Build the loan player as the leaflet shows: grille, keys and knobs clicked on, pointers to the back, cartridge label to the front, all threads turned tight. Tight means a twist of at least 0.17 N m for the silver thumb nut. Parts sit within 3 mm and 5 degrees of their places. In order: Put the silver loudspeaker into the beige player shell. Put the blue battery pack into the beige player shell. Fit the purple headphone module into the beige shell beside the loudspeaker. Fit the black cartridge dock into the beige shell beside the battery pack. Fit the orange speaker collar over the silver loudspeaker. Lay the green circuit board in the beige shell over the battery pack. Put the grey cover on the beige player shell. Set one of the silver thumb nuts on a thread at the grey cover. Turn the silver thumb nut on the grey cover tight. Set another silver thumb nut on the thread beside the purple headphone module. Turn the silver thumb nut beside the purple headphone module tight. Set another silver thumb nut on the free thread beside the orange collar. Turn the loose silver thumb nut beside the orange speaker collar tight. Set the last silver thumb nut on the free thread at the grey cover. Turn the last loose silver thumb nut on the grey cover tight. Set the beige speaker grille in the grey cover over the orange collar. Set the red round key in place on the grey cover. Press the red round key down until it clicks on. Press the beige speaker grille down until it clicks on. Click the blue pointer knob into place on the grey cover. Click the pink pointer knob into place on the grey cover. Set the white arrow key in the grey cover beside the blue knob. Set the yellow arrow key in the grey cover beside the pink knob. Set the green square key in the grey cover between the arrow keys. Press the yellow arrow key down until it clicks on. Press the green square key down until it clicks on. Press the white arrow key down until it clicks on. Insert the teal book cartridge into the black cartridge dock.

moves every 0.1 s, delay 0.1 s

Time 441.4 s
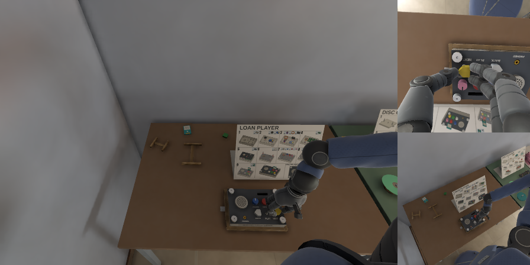C548 R583707327499600502400499504022t500477676i515522678m485522678e679568307

R500506499
R500505499
R500505499
R499504499
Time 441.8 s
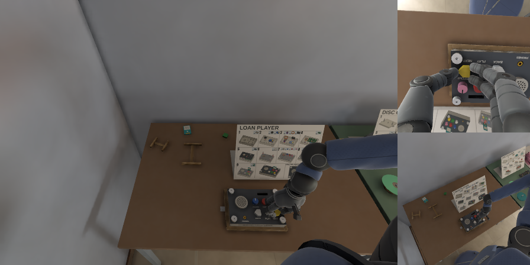C548 R583710327499600502400499504022t500477676i515522678m485522678e678569307

R499502499
hold
hold
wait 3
R500498498
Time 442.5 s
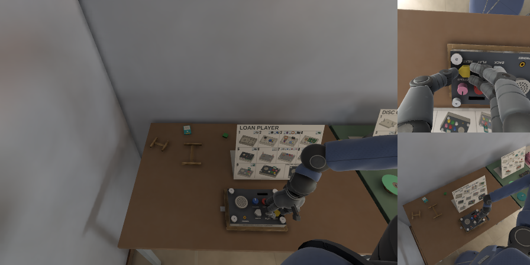C548 R583712327499600502400499504022t500477676i515522678m485522678e678570308

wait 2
R499499499
hold
Rt500507498i500494499m500494499
Rt500502499i500498499m500498499
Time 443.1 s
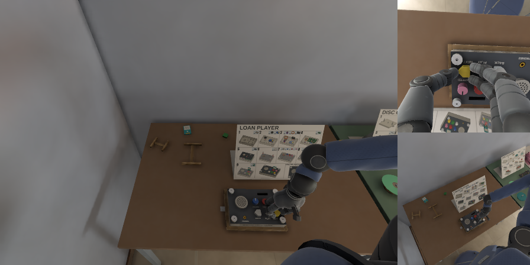C548 R584712327499600502400499504022t500477676i515522678m485522678e678570308

R499499499t500499500i500501500m500501500
Rt500498500i500502500m500502500
Rt500498500i500503500m500503500
Rt500498500
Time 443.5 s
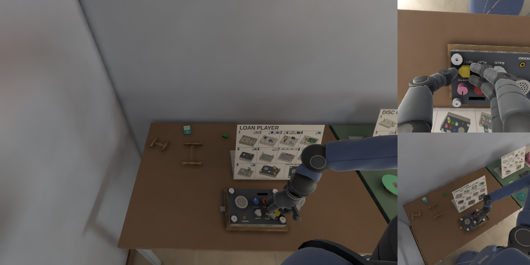C548 R584712327499600502400499504025t500475676i515523678m485523678e678570308

hold
Rt500499500m500501500
Rt500499500i500501500m500501500
hold
R499498499m500501500
R499496499
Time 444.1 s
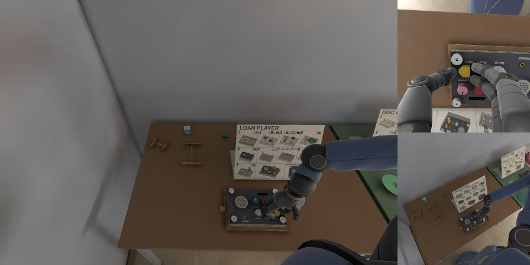C548 R584712327499600502400499504031t500473677i515526678m485526678e678570308

R499495499
R499494499
R499493499
R499490499
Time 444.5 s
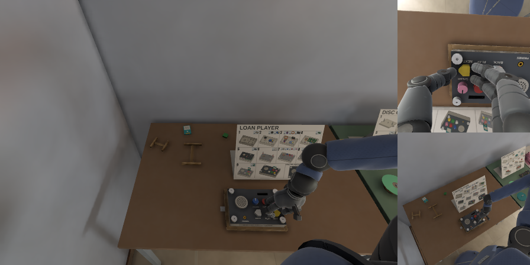C548 R584710327499600502400499504031t500472677i515526678m485526678e678569307

R499487499
R499481499
R499478498
R499485498
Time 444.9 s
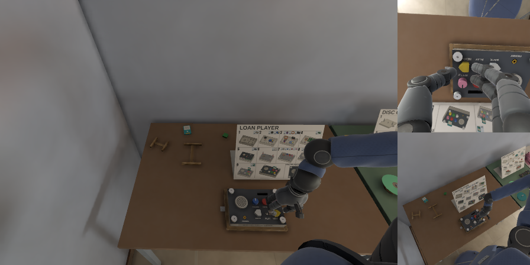C548 R584704327498600502400498504031t500472677i515526678m485526678e680568305

hold
R499498500
hold
Rt500495500i500504500m500504500
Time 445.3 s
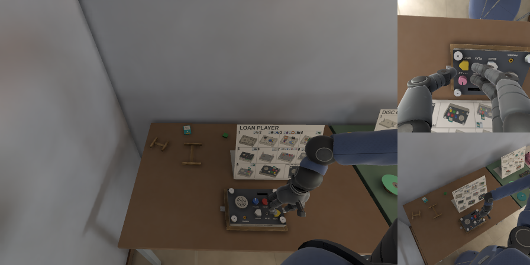C548 R584701327499600502400499504031t500472677i515526678m485526678e680566304

R496499502i500505500m500505500
R491499506500501500500
R484498513500503500500t500498500
R477498520500504499500
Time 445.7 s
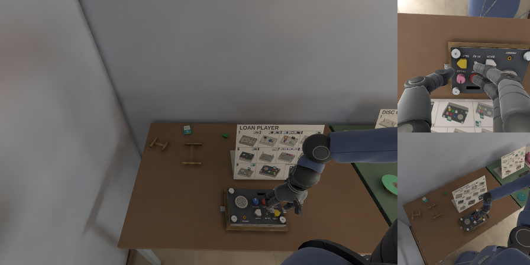C548 R581701329498600502400498506041t500468677i515531678m485531678e679567307

R470497527500504499500
R464497531500504500500e472505543
R462497532500505500500e470505543
R462496533500505499500e468507542
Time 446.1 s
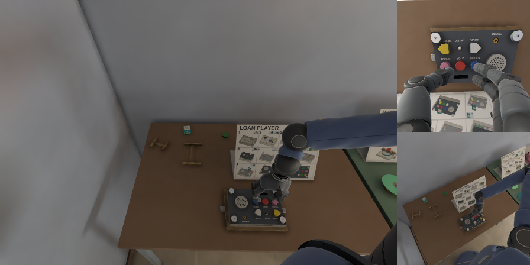C548 R569701341499600502401498512042t500467677i515531678m485531678e670570322

R463496532500505499500e468505539
R463496532500505500500
R463497533500505500500
R463497534500505500500
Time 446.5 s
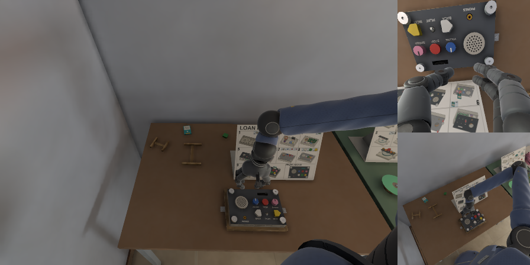C548 R553700355499600501402499519042t500467677i515531678m485531678e655573340

R464497535501505500500
R465498535501505500500e467502527
R466499536500505500500e469501525
R468499537500505500500e468502523
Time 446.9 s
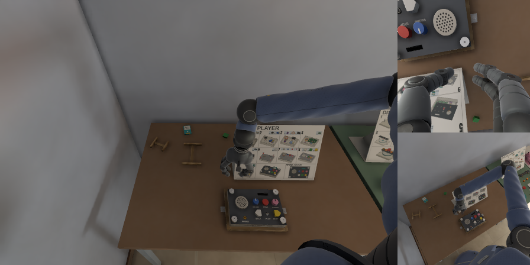C548 R539700370499600501404499527042t500467677i515531678m485531678e641574353

R471499539501505500500e471501520
R474500541501505500500
R477501543501505500500
R481503544501505500500
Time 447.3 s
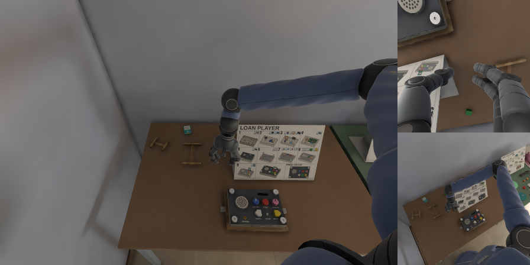C548 R528700385500600501406499533042t500467677i515531678m485531678e627575363

R486504546501505500500
R491505547501505500500e480503510
R498506547501505500500e482501509
R503507547501505500500e485501507
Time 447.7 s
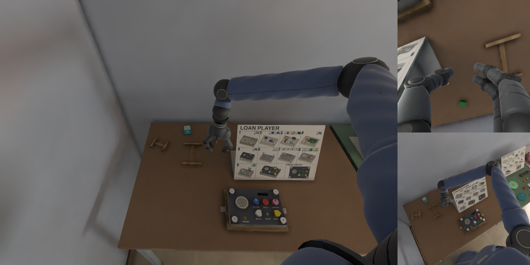C548 R522703407500600500409500541042t500467677i515531678m485531678e617576368

R508508547501505500500
R512509546501505500500
R517510544502505500500
R520509542502505500500
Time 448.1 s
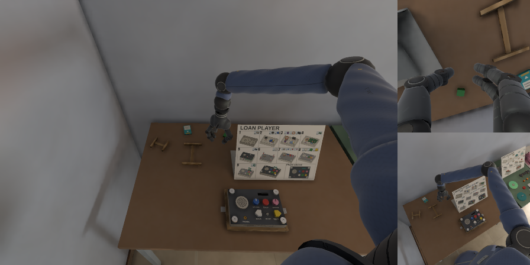C548 R525707425500600500411500546042t500467677i515531678m485531678e610577371

R522509540501504500500
R523509538501503500500e487504504
R522508531
R518505524
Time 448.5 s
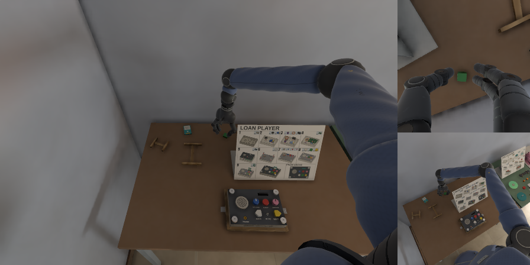C548 R536712444500600500415500552042t500467677i515531678m485531678e606580372

R512503515
R507501508
R503500502
hold
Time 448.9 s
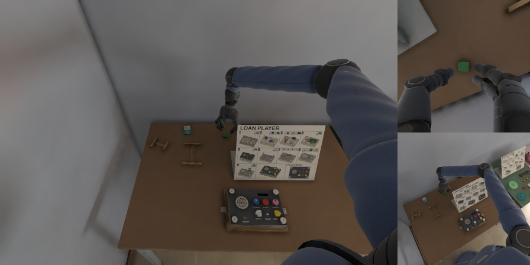C548 R540714450500600500415500552042t500467677i515531678m485531678e603580373

hold
R499502499
R499506499
R500507499
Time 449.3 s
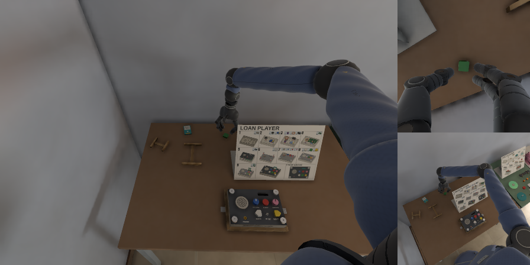C548 R540715451500600501415499552042t500467677i515531678m485531678e603581373

R500507499501501500500
R499511499
R499514498
R499514499
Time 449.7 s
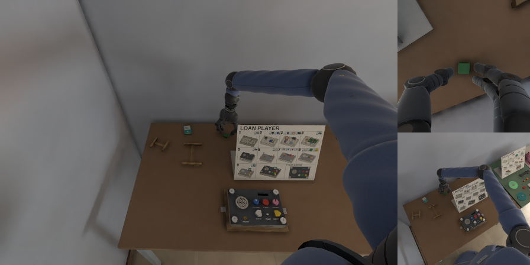C548 R540719451500600501415499553042t500467677i515531678m485531678e602584373

R499511499
R500507499
R500504498
R500502498
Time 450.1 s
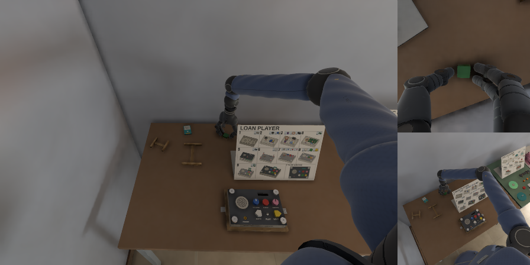C548 R541725451500600501415499553042t500467677i515531678m485531678e600587373

hold
hold
Rt500508500i500492500m500492500
Rt500512500i500488500m500488500
Rt500512500i500488500m500488500
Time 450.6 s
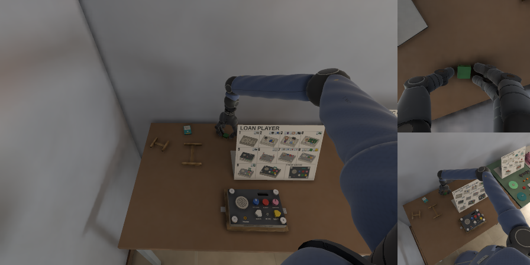C548 R541725451500600501415499553039t500468677i515530678m485530678e600587373

Rt500512500i500488500m500488500
Rt500504498i500498499m500498499
Rt500509496i500495497m500495497
R499501499t500515493i500491495m500491495
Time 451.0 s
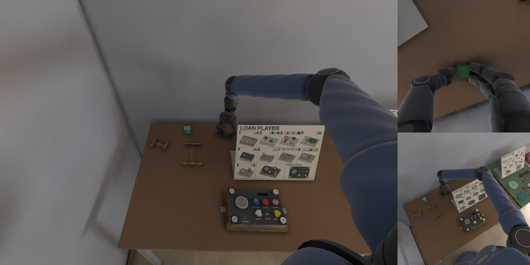C548 R541725451500600501415499553026t500474678i515522680m485523680e600587373

Ri500490496m500490496
R499498499t500515494i500489496m500488496
R499496498t500515495
R499493498
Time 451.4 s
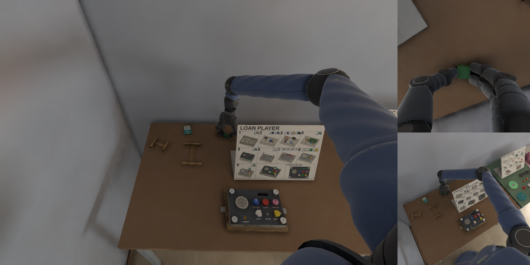C548 R540725451500600501415499553024t500476676i515522678m485523678e600587373

R499490499
R499487499e497494503
R499484499
R499486499
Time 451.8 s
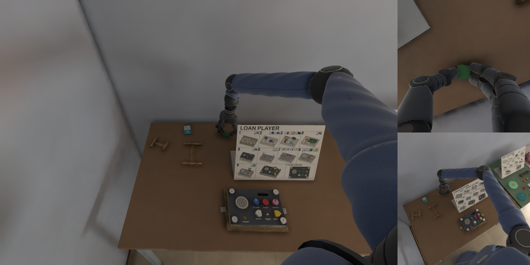C548 R540722451500600501415499553024t500476676i515522678m485523678e601585373

R499493498
R500497498
hold
hold
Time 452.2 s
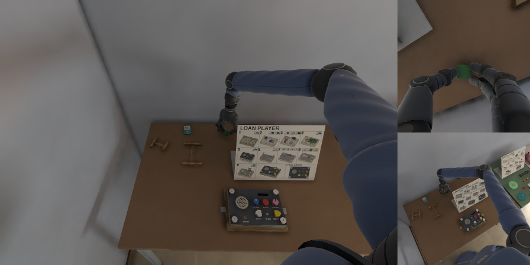C548 R540719451500600501415499553024t500476676i515522678m485523678e602583373

R499498499
R498498498
R496497494500501500500
R493497487500503500500
R487495476500506500500
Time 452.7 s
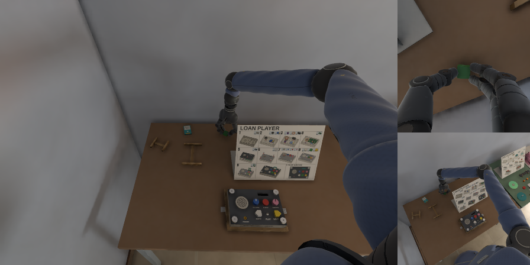C548 R540719449500600501416499554024t500476676i515522678m485523678e603583373

R481493465500508500500
R478491453500511500500e515501494
R479489443499513500500
R483486439499513500500
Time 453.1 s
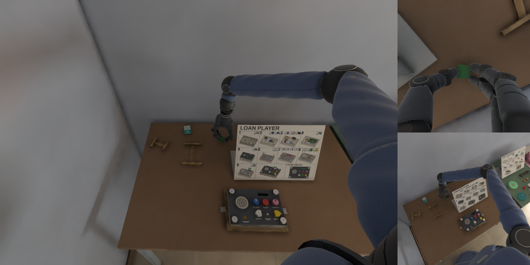C548 R532716433500600502424498565024t500476676i515522678m485523678e609583370

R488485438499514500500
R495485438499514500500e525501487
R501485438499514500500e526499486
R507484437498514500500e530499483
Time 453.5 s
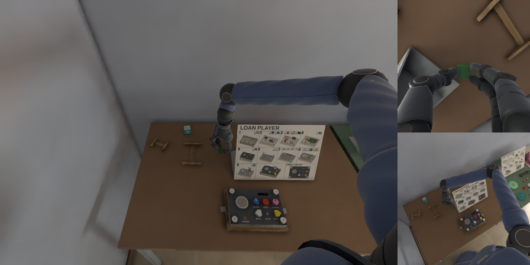C548 R528711411500600503436498577024t500476676i515522678m485523678e620583365

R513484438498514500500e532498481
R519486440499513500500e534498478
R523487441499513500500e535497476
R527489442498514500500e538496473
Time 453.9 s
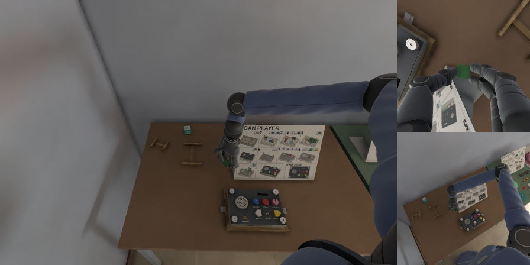C548 R535704383499600503455497589015t500481675i515519676m485519677e633583357

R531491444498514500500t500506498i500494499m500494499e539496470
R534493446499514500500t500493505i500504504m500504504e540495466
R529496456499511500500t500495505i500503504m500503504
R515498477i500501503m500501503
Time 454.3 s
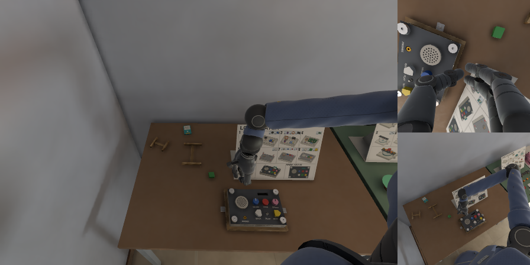C548 R546701363499600502472497596000t500489673i515512675m485512675e648581345

Rt500503499i500497499m500497499
Rt500500501i500499500m500499500
R498497500500500500500t500493501i500506500m500507500
R498493499t500484501i500515501m500516501
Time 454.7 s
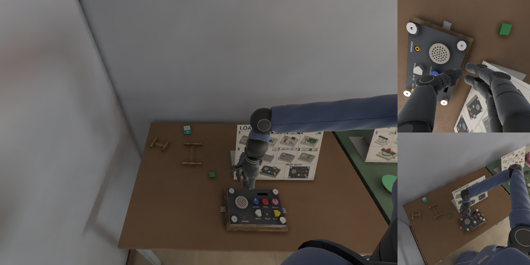C548 R550701358499600502476498597003t500487676i515513677m485512677e652581342

R493489502501501500500t500483500i500517500m500518500
R483488510
R472489518500502499500t500494500m500506500
R461493525499502499500i500503500e465492534
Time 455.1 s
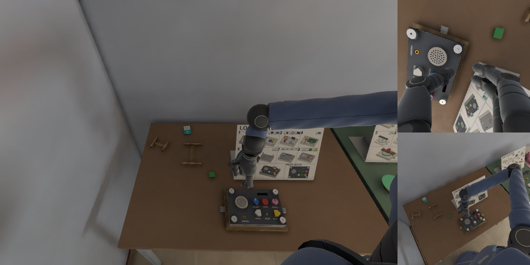C548 R545697361498600503477497597039t500468677i515530678m485530678e650580344

R455497529499502500500e456488538
R454503530500503500500
R457510527500503500500
R462519524501502500500
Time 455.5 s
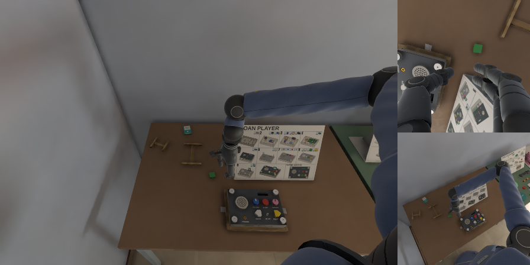C548 R527698372499600501481499598042t500467677i515531678m485531678e633578358

R468526520501502500500
R479530513501502500500
R489527506501502500500e487515503
R496519501
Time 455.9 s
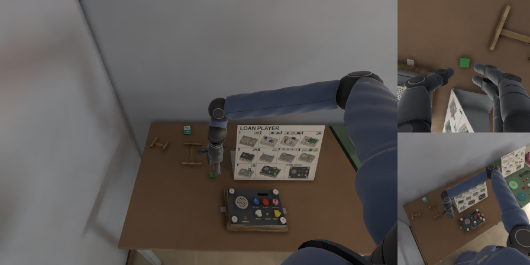C548 R516709380499600501484499599042t500467677i515532678m485531678e618585366

R499510500
R500504499
hold
hold
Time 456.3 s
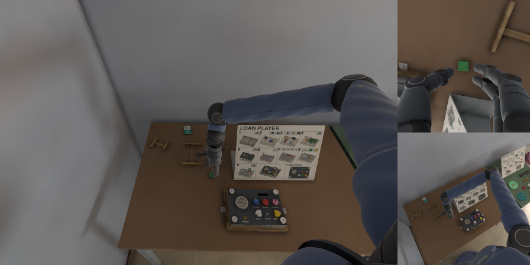C548 R515714381499600501485498599042t500467677i515532678m485531678e616588366

R500503498
R500506498
R500508498
R499508498
R499511498
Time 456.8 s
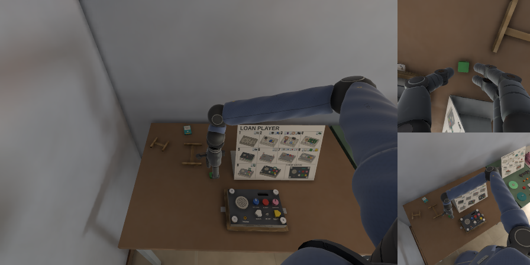C548 R515716381499600501485498599042t500467677i515532678m485531678e616590365

R499514499
R500514499
R500512499
R499508498
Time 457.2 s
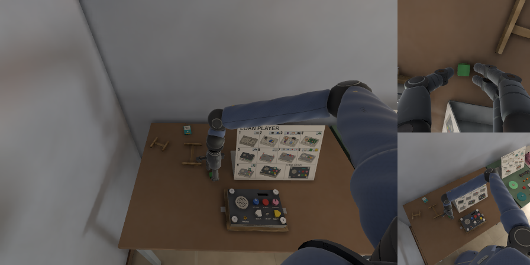C548 R515722380499600501485499599042t500467677i515532678m485531678e615593365

R499505498
R499502499e501500500
Re501499500
hold
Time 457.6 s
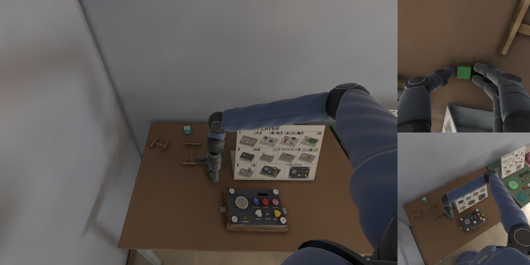C548 R515725380499600501485498599042t500467677i515532678m485531678e615595365

hold
Rt500505500i500496500m500496500
Rt500512500i500488500m500488500
Rt500512500
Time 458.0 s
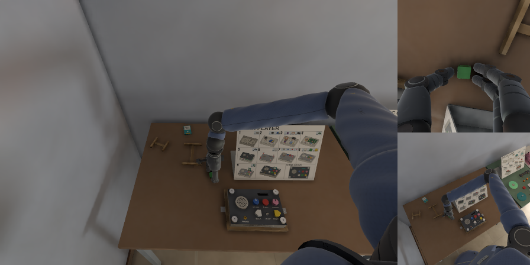C548 R515725380499600501485498599041t500467677i515531678m485531678e615595365

Rt500513500i500488500m500488500
Rt500503498i500499499m500499499
Rt500509496i500495497m500495497
Rt500514494i500491496m500491496
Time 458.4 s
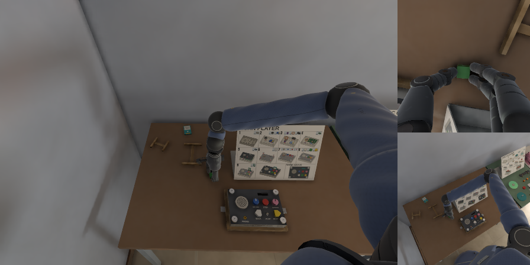C548 R515725380499600501485499599026t500474677i515523679m485523679e614594365

Rt500516494i500489496m500489496
hold
R499498499
R499495499
R499492499
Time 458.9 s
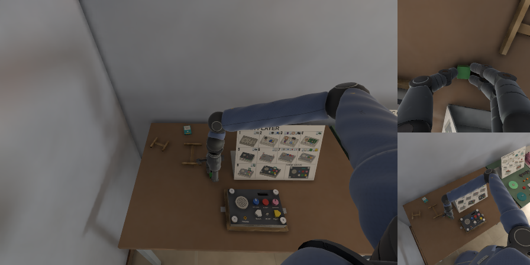C548 R515725380499600501485499599025t500476676i515523678m485523678e614595365

R499489499
R499486499
R499484499
R500489499
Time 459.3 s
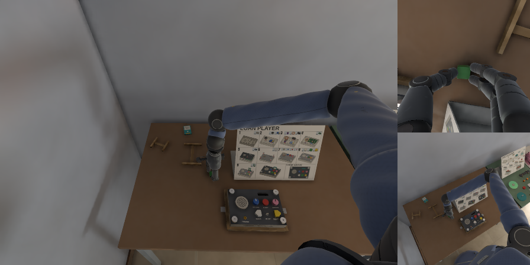C548 R515721380499600502485498599025t500476676i515523678m485523678e615593365

hold
hold
R499499499
hold
hold
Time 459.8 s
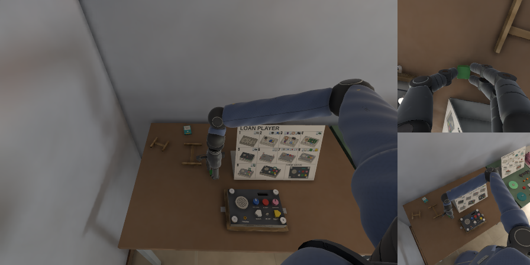C548 R515719380499600502485498599025t500476676i515523678m485523678e616592365

hold
R498499499
hold
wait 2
R500493498
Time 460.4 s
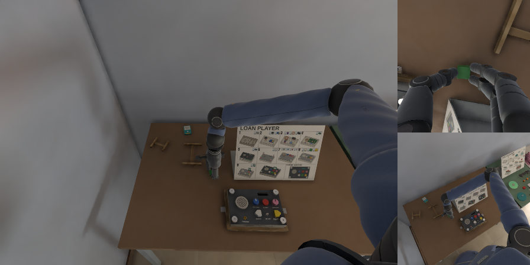C548 R515719380499600502485498599025t500476676i515523678m485523678e615592365

R502485496500501500500e506491500
R508476491500502500500e514486497
R516470483500502500500e525483492
R528470472500502500500e535485484
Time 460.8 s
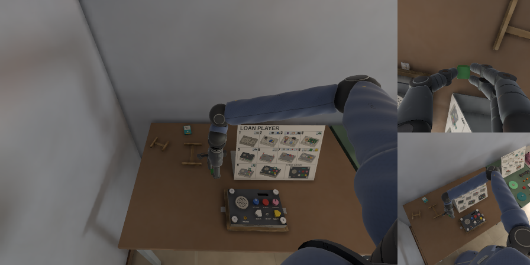C548 R518712378499600502487498599025t500476676i515523678m485523678e618588365

R538475463499503500500e544486477
R543481458499504500500e547488472
R544487456499504500500e547490468
R544492455499503500500e547492464
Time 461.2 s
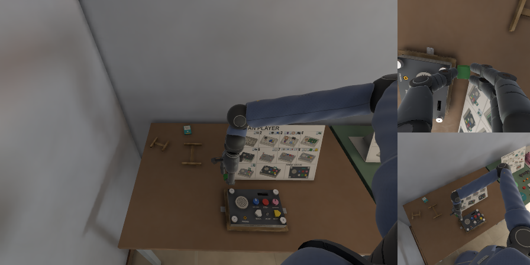C548 R533703363498600502491498600025t500476676i515523678m485523678e635582356

R545495456499503500500e546493460
R545498456499503499500e547493458
R545499456499503500500e545492453
R544502456499503500500e544492450
